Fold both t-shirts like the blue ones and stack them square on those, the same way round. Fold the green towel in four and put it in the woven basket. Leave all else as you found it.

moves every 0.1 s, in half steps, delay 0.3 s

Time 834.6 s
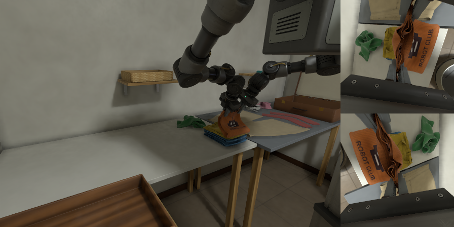C517 R600577506471589536457454578008e678502457 L577577492498585552543547423008e517512431

hold
hold
R500502500
hold
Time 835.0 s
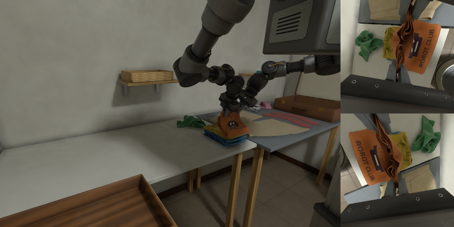C517 R600577506472589536456454577008e677502457 L577577492498585552543548424008e516512431

R498500502 L498502504498500500500
R495500508498500500500 L495502510496500498500
R490502519 L490502519496500498500
R486506527496498500500 L484504527496500498500
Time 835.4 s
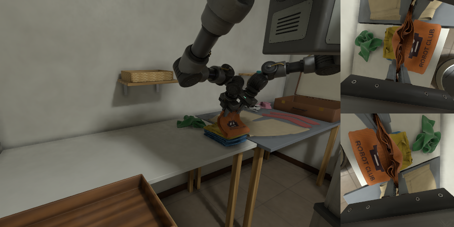C517 R600577506472589536456454578008e677502457 L577577493498586552543547423008e517512431

R484506527 L482506530496500498500
R488502523 L486504525496500500500
R493502513498500500500 L493502515
R498500504 L498498504498500500500
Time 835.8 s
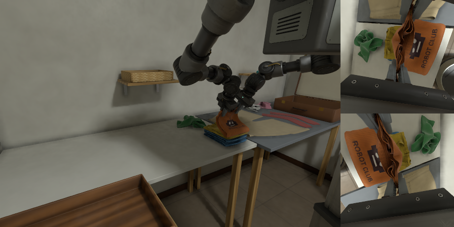C517 R598578511471589534456456578008e672501458 L574578498499587549544545422008e517510433

hold
hold
hold
hold
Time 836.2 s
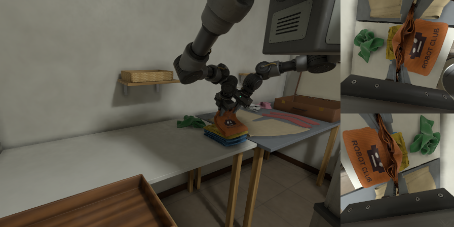C517 R597578513471590534456456578008e669500459 L573578500499588548544544422008e517509434

hold
L502500500
hold
hold
hold
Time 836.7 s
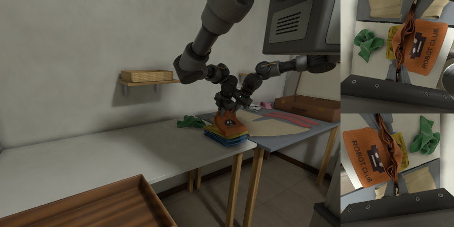C517 R597578513471590534456456578008e669500458 L573578500499588548544544422008e517509434

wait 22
R502500498 L500500496 B501500500
R501500494 L501500494 B503500500
R503500492 L503500492 B504500501
R503500490 L503500490 B506500501
R503500486 L503500484 B508500502
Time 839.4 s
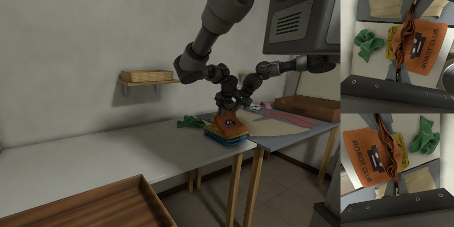C517 R597578513471589534456456578008e670500459 L573578499499588548544544422008e517510434

R504500482 L502500482 B510500502
R504500478 L504502480 B511500503
R506500475 L506502477 B512500503
R508500473498502500500 L508500473 B513500504
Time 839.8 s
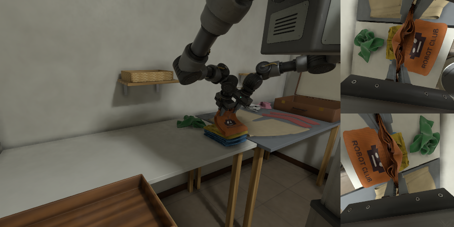C517 R596578513471589534455456578008e671501462 L573578499498588548544544422008e516511435

R510500471 L508500471 B514500504
R510500471500502500500 L508500471500502500500 B515500504
R509500469 L510500471 B516500503
R511502469e522506496 L512500471e499508494 B517500503
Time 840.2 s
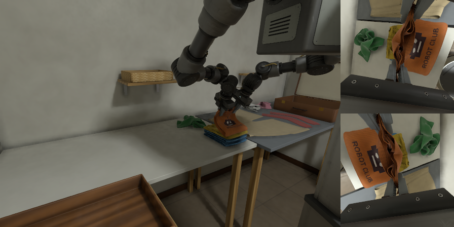C517 R596578513471590533455456578008e674503466 L572578499498588548545544422008e514513438

R513502467498502500500e522506496 L513502467498502500500 B517500504
R511500467 L511500469 B517500504
R511500465 L511500467 B517500504
R511500465500502498500 L511498469500502500500 B518500504
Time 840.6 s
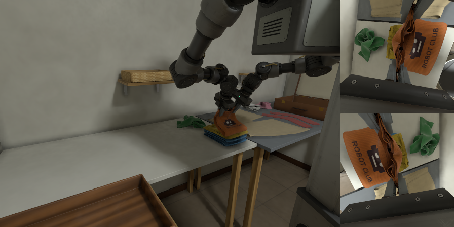C517 R596578513470589534455456578008e677505472 L572578499498587549545544422008e513515442

R511500467 L511502467 B517500504
R511500469 L509500469 B516500504
R512502471498502500500 L510502471 B515500504
R512500471 L510500473500502500500 B515500504
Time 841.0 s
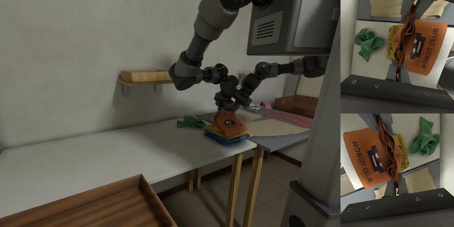C517 R596578513471590534455456578008e678507479 L572578500498588548544544422008e512518445

R512500473500502500500 L510500475 B514500503
R510500477 L510500477 B512500502
R510500479 L510500479 B511500502
R508498481 L509500483500502500500 B510500502
